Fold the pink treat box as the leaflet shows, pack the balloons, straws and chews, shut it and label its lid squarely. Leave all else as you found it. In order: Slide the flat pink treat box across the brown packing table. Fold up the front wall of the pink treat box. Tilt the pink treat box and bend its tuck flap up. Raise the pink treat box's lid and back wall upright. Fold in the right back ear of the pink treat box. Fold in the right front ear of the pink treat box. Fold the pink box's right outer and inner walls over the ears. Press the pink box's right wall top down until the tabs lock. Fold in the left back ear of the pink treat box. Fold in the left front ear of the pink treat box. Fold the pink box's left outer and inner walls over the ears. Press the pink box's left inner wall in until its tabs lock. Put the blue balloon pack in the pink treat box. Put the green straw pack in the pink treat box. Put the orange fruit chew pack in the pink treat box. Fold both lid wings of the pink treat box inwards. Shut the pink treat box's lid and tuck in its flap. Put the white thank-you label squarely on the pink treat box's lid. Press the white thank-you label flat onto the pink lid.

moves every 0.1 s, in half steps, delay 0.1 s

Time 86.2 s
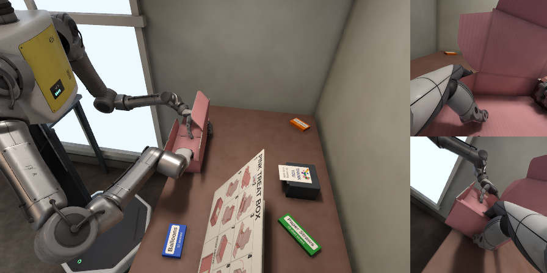C540 R473685418504598521518478596005t517543632i525562634m507565633r489578631e422621313 L489686472514563423402518497069t513486634i524398635m507401635r488405631e369659511

Rt501523490i497485494r500497500
Rt501523490r500497500
Rt501523490r500497500
Rt501523490r500497500
R501494508500500500500t500515494i499490496r500499500
R501494508496500502500t500504499i500498499m500499500r500501500
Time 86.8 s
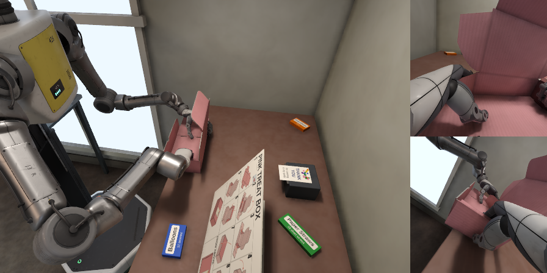C540 R473685418504598522518478596005t517542633i524562635m507565633r489573631e422621313 L489686472514563423402518497069t513486634i524398635m507401635r488405631e369659511

R501496508492500501500t500499500i500501500m500501500r500503500
R499496510490502502500
R499498507490502502500t500501499i500502500m500502500r500502500
R499500507490500502500m500502500r500502500
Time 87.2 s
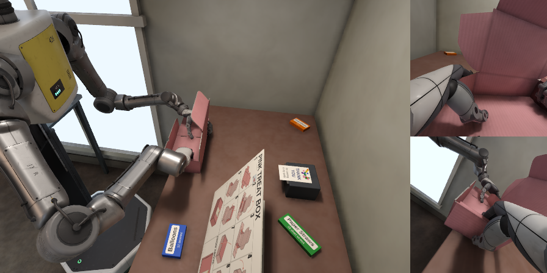C540 R473685419503599516519484597010t516538634i524563635m507566633r489575631e424622315 L488686472514563423402518497069t513486634i524398635m507401635r488405631e369659511

R499500507489500501500t500500499i500504500m500504500r500504500
R499500507489500501500m500502500r500502500
R498498506490502502500t500502499i500502500
R496494502489506504500t499495499i500506500m500505501r500504500
